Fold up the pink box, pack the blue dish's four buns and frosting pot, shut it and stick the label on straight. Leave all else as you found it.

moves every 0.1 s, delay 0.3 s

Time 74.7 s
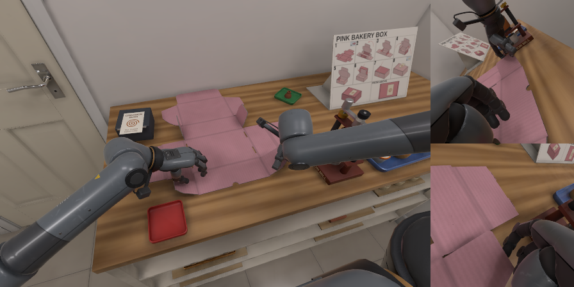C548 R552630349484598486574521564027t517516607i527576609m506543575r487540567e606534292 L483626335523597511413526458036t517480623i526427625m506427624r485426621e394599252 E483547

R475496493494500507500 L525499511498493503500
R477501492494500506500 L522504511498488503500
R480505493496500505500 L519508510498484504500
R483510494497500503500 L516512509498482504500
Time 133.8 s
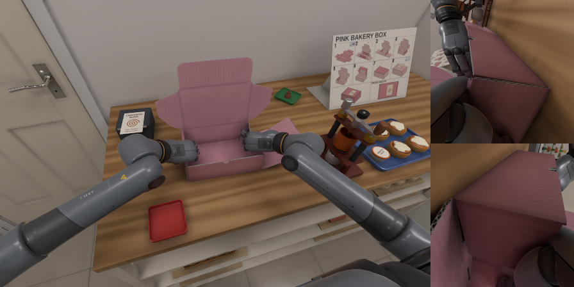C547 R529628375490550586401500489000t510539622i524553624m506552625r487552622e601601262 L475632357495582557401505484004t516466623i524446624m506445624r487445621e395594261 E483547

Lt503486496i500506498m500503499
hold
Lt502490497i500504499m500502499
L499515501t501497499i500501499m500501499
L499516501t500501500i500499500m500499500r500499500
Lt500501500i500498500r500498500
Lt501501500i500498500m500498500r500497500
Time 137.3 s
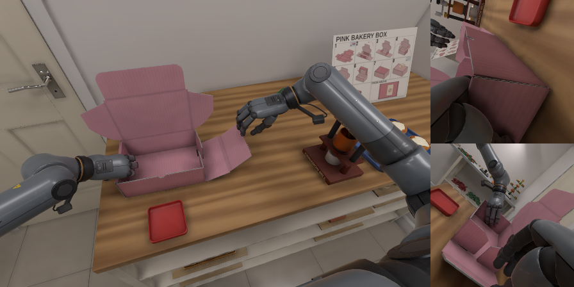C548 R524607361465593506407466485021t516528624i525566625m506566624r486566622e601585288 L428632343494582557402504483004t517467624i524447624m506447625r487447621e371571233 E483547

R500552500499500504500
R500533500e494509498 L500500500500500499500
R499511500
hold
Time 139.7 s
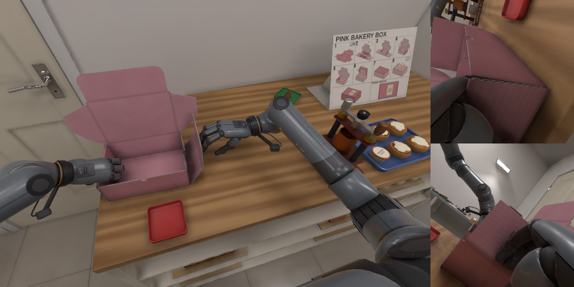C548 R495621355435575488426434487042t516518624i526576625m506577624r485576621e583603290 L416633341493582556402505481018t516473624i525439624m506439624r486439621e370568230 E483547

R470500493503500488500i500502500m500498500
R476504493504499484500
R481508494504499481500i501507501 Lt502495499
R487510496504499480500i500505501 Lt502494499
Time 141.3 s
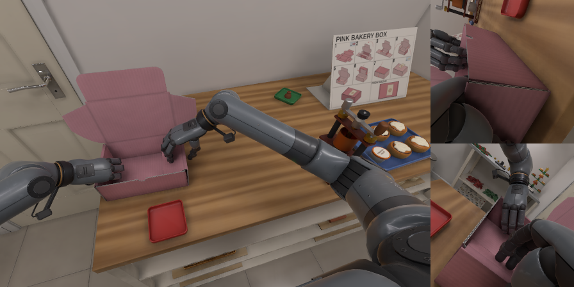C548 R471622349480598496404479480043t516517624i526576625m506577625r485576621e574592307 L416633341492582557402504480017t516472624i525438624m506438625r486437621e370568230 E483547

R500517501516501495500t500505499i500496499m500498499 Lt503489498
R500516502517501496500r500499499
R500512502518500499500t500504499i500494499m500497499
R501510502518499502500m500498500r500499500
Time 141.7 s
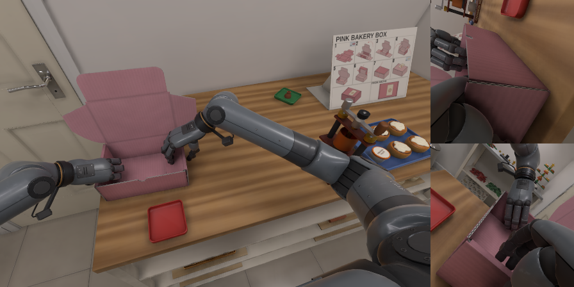C548 R471625350484599505403486479037t517522624i526576625m506576625r485571621e575592307 L416633341491582557402504479017t517471624i525438624m506438625r486437621e370568230 E483547

R502508502517499505500t500503500 Lt503489497
R501507502517499506500t500504500i500496500m500498501
R501508502517500505500t501505499i500495500m500498500r500499500
R501509502515501503500t501505499i499494500m500497500
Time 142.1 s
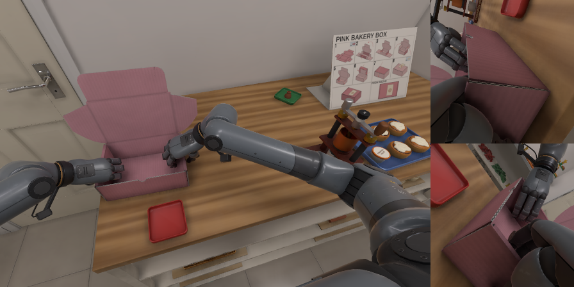C548 R471630351486594530403493476031t517526623i526573624m506573624r485570621e578594303 L416633341491582557402504479016t517470624i525438624m506438625r486437621e370568230 E483547

R500510501510502499500t501506498i499493499m500496499r500498500
R500511501504503496500t500506499i499492499
R500510501t500507499i499491499m500497500
R501509502t501509498i499491498m500498500r500498500
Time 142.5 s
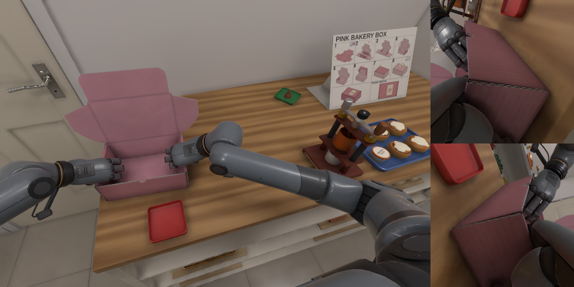C548 R472632353480583552404493474025t517529622i526571624m506571624r485569621e582599295 L416633341491582557402504479015t517469624i525438624m506438625r486437621e370568230 E483547

Rt502510498i499490498
Rt502511497r500498499 Lt502491498
R502508502t502512497i499489498m500498499r500498499
R504505499499501500500
R507501497t503514496i499488497m500497499
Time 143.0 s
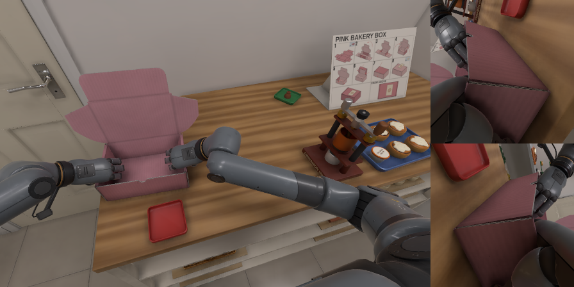C547 R471633353483581556403496477023t516530622i526570624m506568624r486566621e581601295 L416633342491582557402504479015t517469624i525438624m506438625r486437621e370568230 E483547

R506501497499501500500 Lt503492497
Rt502514496i499486497m500496499r500499500
Rt502515495i499485496
Rt502517495i499482496m500494499 Lt502494498
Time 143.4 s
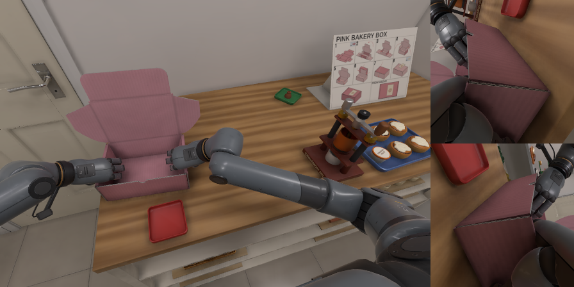C548 R472633351483582555403495478023t517531622i526571625m506568624r486565620e582601293 L416633341491582557402504479014t517468624i525438624m506438625r486437621e370568230 E483547

Rt502518494m500493498r500498500 Lt502495499
hold
Rt502520493i498481495 Lt501496499
Rt503521493r500498500
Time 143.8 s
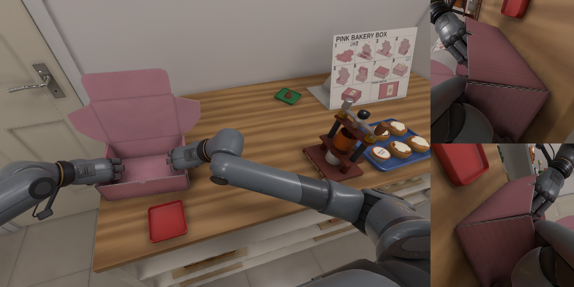C548 R473633351484582555403495478022t517531622i526571625m506568624r486564620e583601292 L416633341491582557402504479013t518467623i525438624m506438625r486437621e370568230 E483547

Rt503523492i498480494m500492498 Lt501496499
Rt503524491i498480494r500497499
Lt501497500
hold
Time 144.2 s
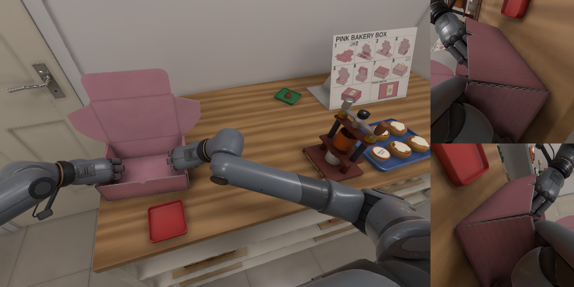C548 R473633351484582555403495478019t517532622i525569625m506566624r486563620e583601293 L416633341491582557402504479013t517468623i525438624m506438625r486437621e370568230 E483547

hold
Lt501497499
hold
hold
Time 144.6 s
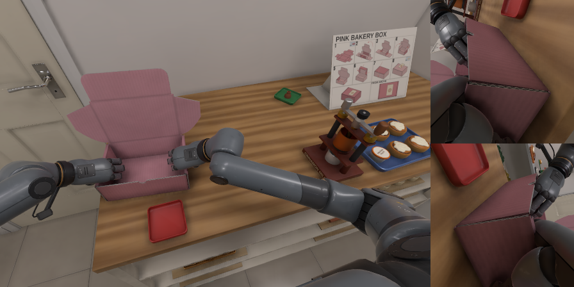C548 R473633351484582555402495478016t517533622i525566625m506564624r486562620e583601293 L416633341491582557402504479014t517468623i525438624m506438625r486437621e370568230 E483547

R501500502 Lt501498500
R500497502
R500496501t503524491i499481494m500493498
Lt500498499
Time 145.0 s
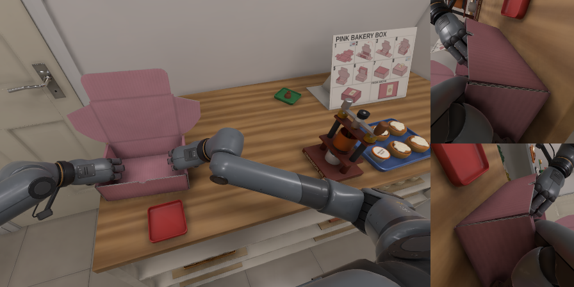C548 R473633351484582555402496479016t517533622i525566625m506564624r486562620e583601293 L416633341492582557402504480014t517468623i525438624m506438625r486437621e370568230 E483547

hold
R500499501t503525490i499484494m500494498
hold
hold
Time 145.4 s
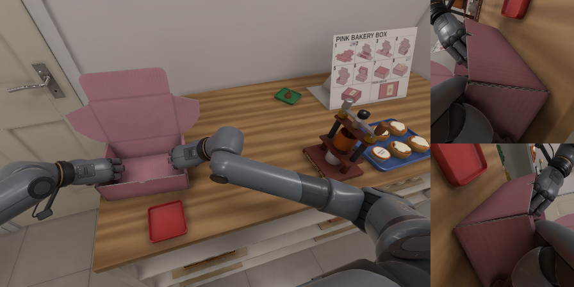C548 R473632351485582555402496479013t517534622i525564624m506563624r486561620e583600293 L416633341492582557402504480014t517468624i525438624m506438625r486437621e370568230 E483547

Lt501498500
Rt503522491i499486495r500499500
Rt502511496i500493498m500498499
Rt500499500i500501500m500501500r500501500 Lt501498500
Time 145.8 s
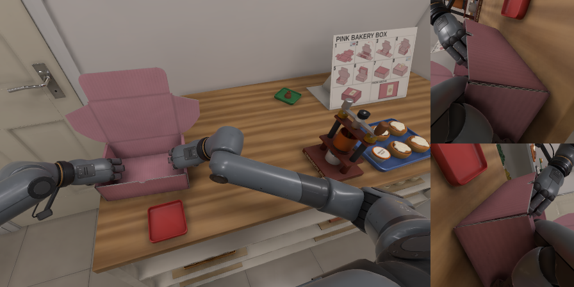C548 R473632351485582555402496479011t516535622i525563624m506562624r486561620e582600293 L416633341492582557402504480015t517469623i525438624m506438625r486437621e370568230 E483547

hold
hold
hold
Rt500499500i500501500m500501501r500502501
R500501500t500498501m500497501r500498501
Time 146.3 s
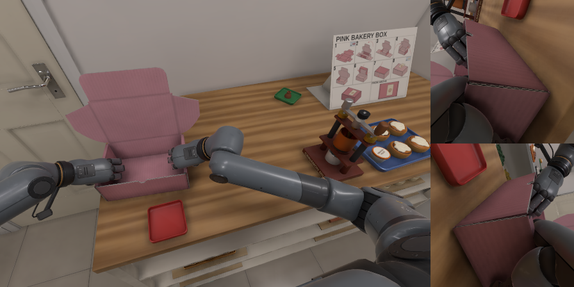C548 R473632351485582555402496479015t517532623i525564624m506563624r486561620e582600293 L416633341492582557402504480015t517469624i525438624m506438625r486437621e370568230 E483547

Rt500498501
Rm500495500r500496500 Lt501499499
Rt501505499i500497500m500498499
Rt502517495i499491498m500496498 Lt500499499
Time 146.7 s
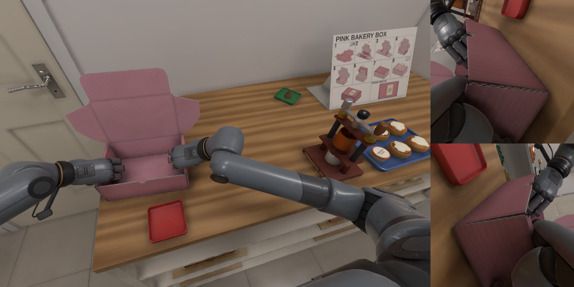C548 R473632351484582555402495478017t517531623i525565624m506563625r486562621e583600293 L416633341492582557402504480015t517469624i525438624m506438625r486437621e370568230 E483547

Rt503526490i499486495m500493496r500497499
Rt503526489i499486495m500492496r500496499
Rt503526489i499485495m500490496
Rr500496499
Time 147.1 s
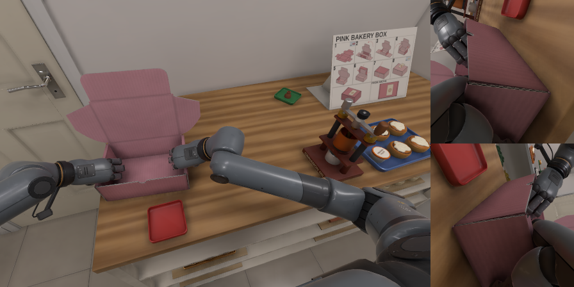C548 R473632351484582555403495478012t517534623i525563624m506561625r486560621e583600293 L416633341492582557402504480015t517470623i525438624m506438625r486437621e370568230 E483547

Ri499489496r500496499 Lt500498500
R498499499
R497499499t504524490r500496499
Lt501497500
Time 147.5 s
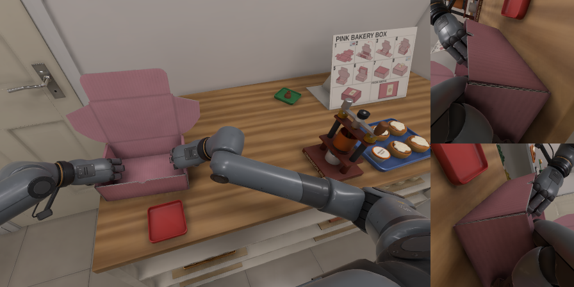C548 R473632351485582555402496479005t516536622i524557623m506557623r486557620e583600293 L416633341492582557402504480016t517470623i525438624m506438625r486437621e370568230 E483547

Rt504525489m500495498
Rr500496498
hold
R498502499t503521491i500494498m500496498r500496499
R498506499t503519493i500495499r500497499
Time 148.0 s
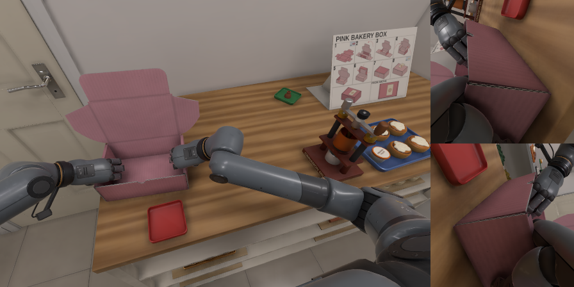C548 R473632351485582555402496479004t516536622i524557623m506557624r487557620e582600293 L416633341492582557402505480016t517470624i525438624m506438625r486437621e370568230 E483547

R499510499t503517494i500497499m500497499 Lt500496500
R499514500t503515495m500498499
R499515500i500498499 Lt501496499
R500515500t503514495i500497499r500499500
hold
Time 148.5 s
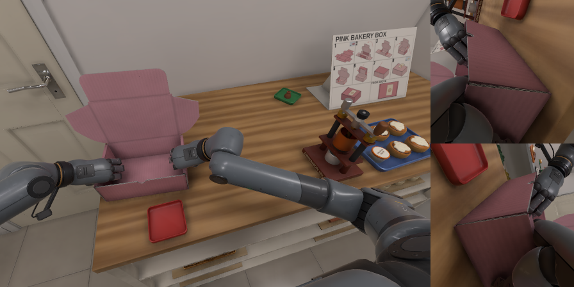C547 R473632352484582555402496479005t516536622i524557623m506557624r487557620e582601293 L416633341492582557402505480016t517470624i525438624m506438625r486437621e370568230 E483547

Rt503513496 Lt501495499
hold
hold
Rt502507498i500499499m500499499r500499500
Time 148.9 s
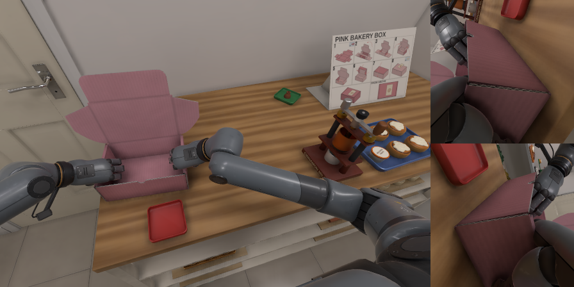C547 R473633352484582555402495479005t515536622i524557623m506557623r487557621e582601294 L416633341492582557402505480016t517470624i525438624m506438625r486437621e370568230 E483547

Rt500501500i500501500m500500501r500501500 Lt501495499
R500515501t500499500m500501500 Lt501495498
R500514501t501499500i500502500m500502500r500502500
Ri500501500
Ri500499500
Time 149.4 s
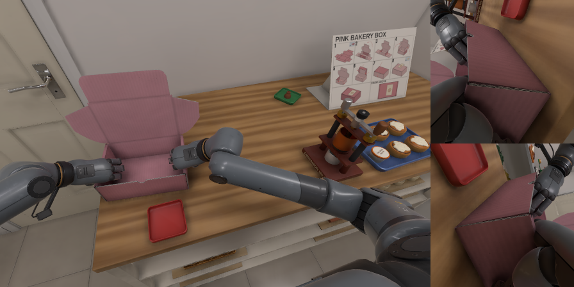C547 R473633352484583554402495479007t514534623i524558623m506557624r487557621e582601294 L416633341492582557402505480015t517470624i525438624m506438625r486437621e370568230 E483547

Rt501503499i500499500
hold
Rt501504499
R502507500t503500501i500501502m500497501r500495500 L500501500500503500500t500499500i500503501m500505500r500505500
R503498497503502500500t503499501 L500498500500506500500t500500501
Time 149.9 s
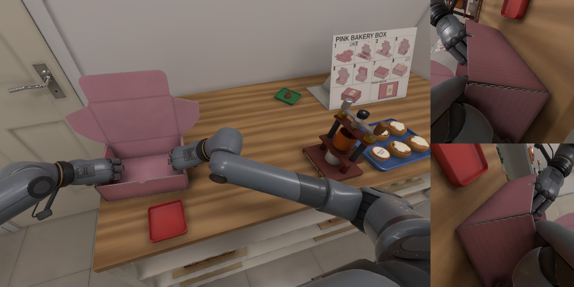C547 R472633351483583553403494478011t514531623i525558623m506559623r486559621e582601294 L416633341492582557402504480015t517470623i525438624m506438625r486437621e370568230 E483547

R510494500i500499501m500497501r500495500 L508496503501506499500t500501500i500505500m500506500r501506500
R522495506503500500500i500495500m500495500r500499500 L522497506i499507500m500506500r501506500
R532498511m500495500 L533499509i499506500m500506500r501506500
R536499514501499500500i500495500m500499500 L536499511500499500500i499506499m500503499r500505500
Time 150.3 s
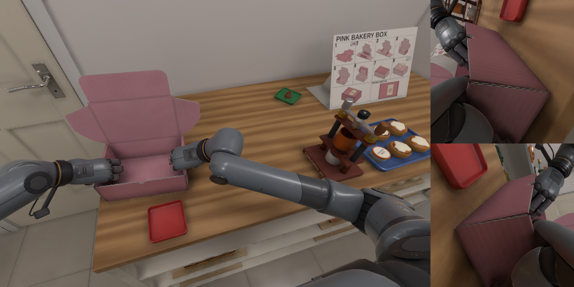C548 R473633350484583553402495479011t516531623i525559625m506557624r487556621e582601293 L416633341494582557401504483014t517471624i525440625m506441625r486440621e370568230 E483547

R536500514500499500500t500504499i500499499m500499499r500499499 L535500511t500495499i500502498r500502499
R534500514500499500500t500508498i500497498m500497498r500498499 L534501511500498500500t501490498i500503498m500501498r500503499
R533500513500499500500t501512497i500495498m500496498 L533500510t501487497i500504498m500502498r500503499
R534500513500498500500t501512497i500494498m500496498 L534500510501498500500t501489497m500503498r500503499
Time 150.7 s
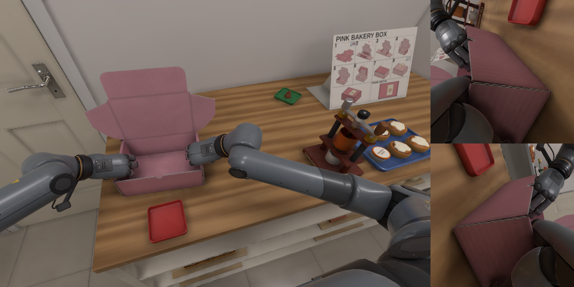C548 R486631355484582555402495478008t517530624i524555625m506555625r487555621e592594290 L430632345496582557401505486008t517471623i524447625m506446625r487446622e372572235 E483547

R535501513m500496498 L535500510t501489497i500506498m500504499r500504498
R535500514500499500500m500495498 L535500511500499500500
R534501513500499500500 L534500511500499500500
R533500513 L534500510500498499500r500503499
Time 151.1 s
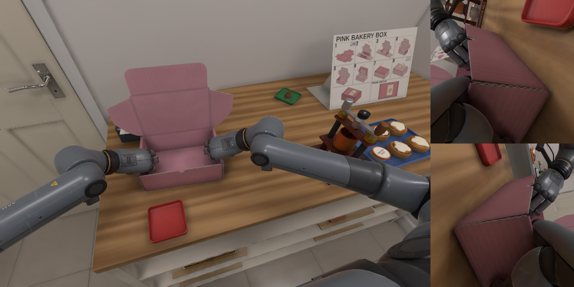C548 R502631360483582555403495476005t517533623i524555624m506554625r487555621e602584288 L445632349494582557402505483005t517468623i524447624m506446624r487446622e377580243 E483547

R526500510500499500500 L526500508i500505498
R512499505 L513500504501499500500
R503500501
hold
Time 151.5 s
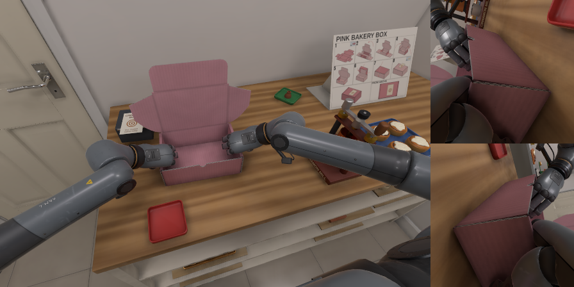C548 R516631365482582555403495475005t517533623i524554624m506554625r487555621e608574286 L460632353493582557402505482005t517469623i524447624m506447625r487446621e385588251 E483547

R499500499
hold
hold
R501501500 L499500500
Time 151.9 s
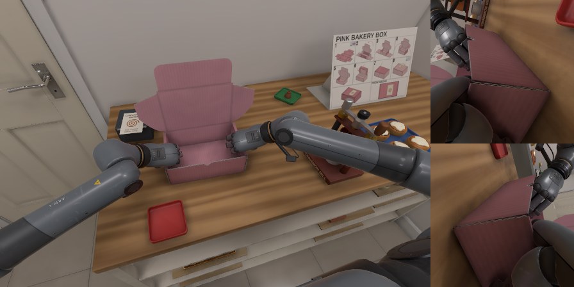C548 R518631366481582554404495474005t517533623i524554624m506554625r487555621e609572286 L462632354493582557402505481005t517469623i524447624m506447625r487446622e387590253 E483547

R501501500
R501501500
hold
hold
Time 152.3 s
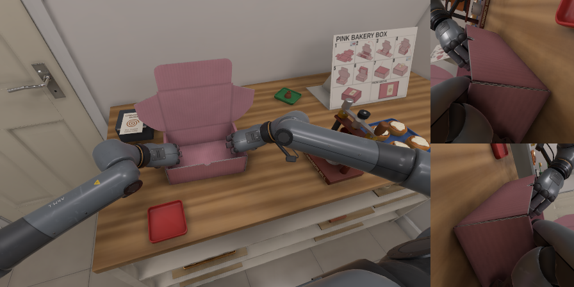C548 R518632366481582554404495474005t517533623i524555624m506554625r487555621e608572285 L461632354493582557402505481005t517469623i524447624m506447625r487446622e387590253 E483547

Rt501509497i500495498m500496498 Lt501491498i500504499
Rt500503499i500498499m500499499r500499500 Lt500497499i500501499m500501499r500501499
Rt500499500i500501500m500501500r500501500 Lt500501500i500499500m500499500r500499500
Rt500499500i500501500m500501500r500501500 Lt500501500i500499500m500499500r500499500
Rt500498500i500502500m500502500r500502500 Lt500502500i500498500m500498500r500498500
Rt500497500i500502500m500502500r500503500 Lt500502500i500498500m500498500r500498500
Rt500495500i501506500m500506500r499506500 Lt500505500i501494500m500494500r500496500
Rt500490500i501513499m500511499r499508499 Lt500510500i501487500m500486500r499487500
Rt500492500i501512500m500512499r499512500 Lt500508500i501487500m500488499r499488499
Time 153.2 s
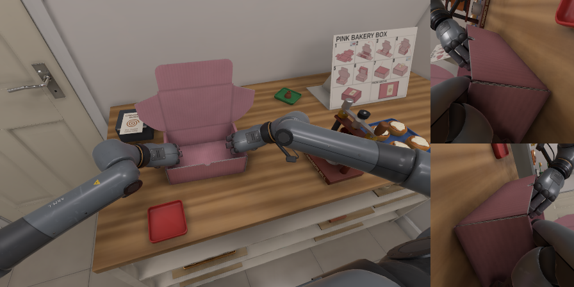C548 R518632366481582554404495474009t517532623i524557625m506557625r487556621e609572285 L461632354493582557402505481009t516470623i524445624m506445625r487444622e387590253 E483547

Rt500496500 Lt500503500m500491499r499490499
Ri500502500 Lt500499500m500497500
Rt500501500
R500499500 L500499500i500499500
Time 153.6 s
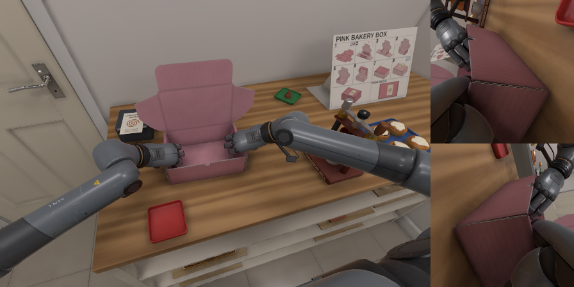C548 R518632366481582554403495474028t517523623i525568624m506567624r486565621e609572285 L461632354493582557402505481029t516479623i525434624m506433625r486433621e387590253 E483547

R501490498497502499500 L499490501497501499500
R502480497494504497500 L498479502493502499500
R502473497489504496500 L499470501488501499500
R501470498485503495500 L500467499484499498500
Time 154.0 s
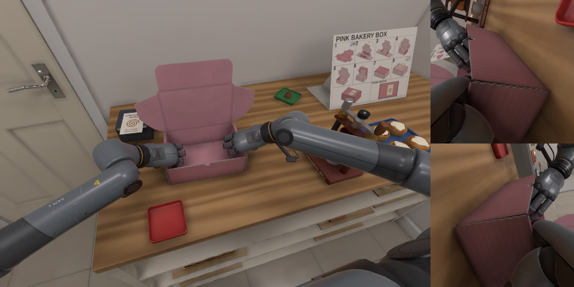C548 R518632366481582554403495474032t517523623i526570624m506571624r485571621e609572285 L461632354493582557402505481031t516478623i526430624m506430624r485429621e387590253 E483547

R500469499483503494500 L500466499482498498500
R499468498483504494500 L498466497482497498500
R499465497484507496500 L489469490484495497500
R498463495486510498500 L476473483486494497500
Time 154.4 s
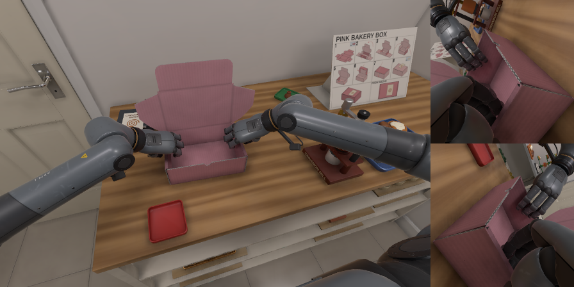C548 R519622365488590542402497480031t517523623i526570624m506571624r485571621e609566289 L461621354494590543402503481032t516478623i526429624m506430625r485429621e385581260 E483547

R497462494490514499500 L466479476490493498500
R496464493493516500500 L460485472493492498500
R496464493495517501500 L457489471495491498500
R497465493495518501500 L457490472496492498500e479483459
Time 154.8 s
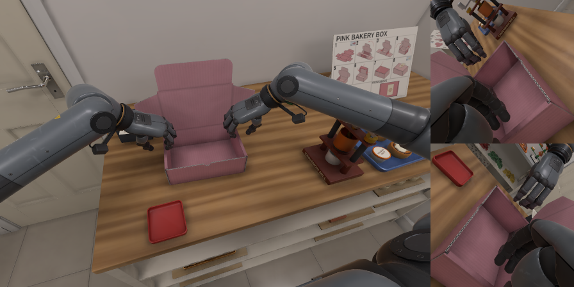C548 R519607362497598520400499491031t517523623i526570624m506571624r485571621e606561294 L455608349495598520403501474032t516478623i526429624m506430625r485429621e383572262 E483547

R497466494495518501500 L457490472495492498500e482479459
R497465494495518501500 L457490471495492498500
R497465494495517501500 L457490472495492499500
R497465494495517501500 L457490472495492499500
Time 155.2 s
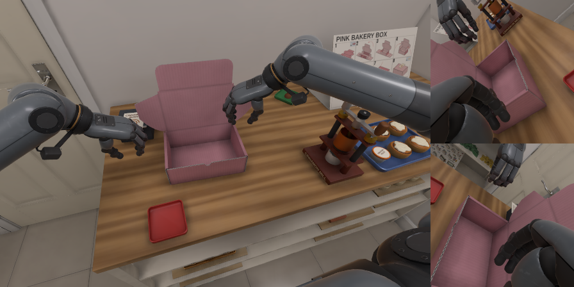C548 R517591360500599512401498516031t517523623i526570624m506571624r485571621e607553293 L438602337497599512407501462032t516478623i526429624m506430625r485429621e374566247 E483547

R497466493495518501500 L457490472495492498500
R498467494495517501500 L460490473495492498500
R499479496497511501500 L474493483
R500492499 L490497494
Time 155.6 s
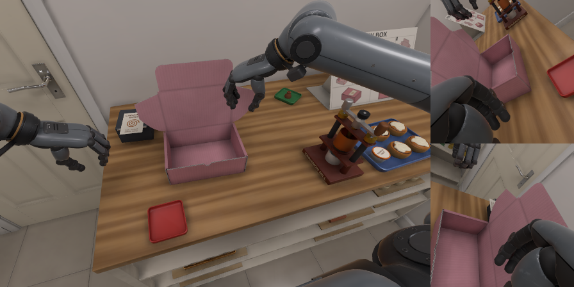C548 R516578357501600506408499539031t517523623i526570624m506571624r485571621e608546293 L421598327498600506412501453032t516478623i526429624m506430625r485429621e368556230 E483547

R500500501
hold
hold
R500500499
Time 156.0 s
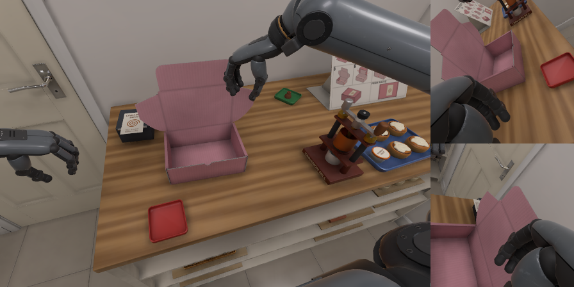C547 R515567355500600500417500556031t517523623i526570624m506571624r485571621e607543293 L408595318500600501416500445032t516478623i526429624m506430625r485429621e368548220 E483547

L499500499
R500499499
hold
R500500500 L500500500
